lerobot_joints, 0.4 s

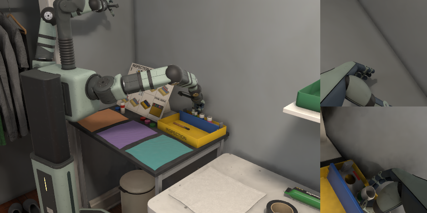R joints 122 58 32 82 25 -9 -54, 580 -414 74, 0 15 -99, 100 -5 -1, 34, tips 12 16 104, 20 63 105, 5 62 105, -8 34 55. L joints 169 2 51 77 76 8 9, 546 137 630, 79 18 -58, -44 -49 -75, 80, tips 12 7 104, 18 -85 106, 3 -86 105, -11 -86 102. Torso joints 732. Base. Camera -872 -1075 757, 79 49 -38, 53 -85 0
{"right_j1.pos": 121.7, "right_j2.pos": 57.6, "right_j3.pos": 31.6, "right_j4.pos": 82.0, "right_j5.pos": 24.5, "right_j6.pos": -9.0, "right_j7.pos": -53.7, "right_grip.pos": 42, "right_thumb_x.pos": 12.2, "right_thumb_y.pos": 15.9, "right_thumb_z.pos": 104.4, "right_index_x.pos": 19.6, "right_index_y.pos": 62.8, "right_index_z.pos": 104.9, "right_middle_x.pos": 5.3, "right_middle_y.pos": 62.3, "right_middle_z.pos": 105.1, "right_ring_x.pos": -8.2, "right_ring_y.pos": 34.0, "right_ring_z.pos": 55.3, "left_j1.pos": 168.7, "left_j2.pos": 2.1, "left_j3.pos": 51.5, "left_j4.pos": 77.2, "left_j5.pos": 75.9, "left_j6.pos": 7.6, "left_j7.pos": 8.8, "left_grip.pos": 99, "left_thumb_x.pos": 12.4, "left_thumb_y.pos": 6.8, "left_thumb_z.pos": 104.0, "left_index_x.pos": 17.8, "left_index_y.pos": -85.2, "left_index_z.pos": 105.6, "left_middle_x.pos": 3.2, "left_middle_y.pos": -85.9, "left_middle_z.pos": 105.0, "left_ring_x.pos": -10.8, "left_ring_y.pos": -86.4, "left_ring_z.pos": 101.9, "t1.pos": 732.0, "forward.pos": 0.0, "left.pos": 0.0, "turn_left.pos": 0.0}

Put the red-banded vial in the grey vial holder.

{"right_j1.pos": 129.1, "right_j2.pos": 59.3, "right_j3.pos": 30.5, "right_j4.pos": 86.9, "right_j5.pos": 29.7, "right_j6.pos": -8.4, "right_j7.pos": -53.3, "right_grip.pos": 43, "right_thumb_x.pos": 12.4, "right_thumb_y.pos": 16.3, "right_thumb_z.pos": 104.4, "right_index_x.pos": 19.6, "right_index_y.pos": 62.9, "right_index_z.pos": 104.8, "right_middle_x.pos": 5.3, "right_middle_y.pos": 63.3, "right_middle_z.pos": 105.1, "right_ring_x.pos": -8.3, "right_ring_y.pos": 34.2, "right_ring_z.pos": 54.9, "left_j1.pos": 168.8, "left_j2.pos": 2.1, "left_j3.pos": 51.5, "left_j4.pos": 77.3, "left_j5.pos": 76.0, "left_j6.pos": 7.6, "left_j7.pos": 8.9, "left_grip.pos": 99, "left_thumb_x.pos": 12.4, "left_thumb_y.pos": 6.6, "left_thumb_z.pos": 104.0, "left_index_x.pos": 17.8, "left_index_y.pos": -85.3, "left_index_z.pos": 104.8, "left_middle_x.pos": 3.3, "left_middle_y.pos": -86.1, "left_middle_z.pos": 104.9, "left_ring_x.pos": -10.9, "left_ring_y.pos": -86.5, "left_ring_z.pos": 101.9, "t1.pos": 732.0, "forward.pos": 0.0, "left.pos": 0.1, "turn_left.pos": 0.0}
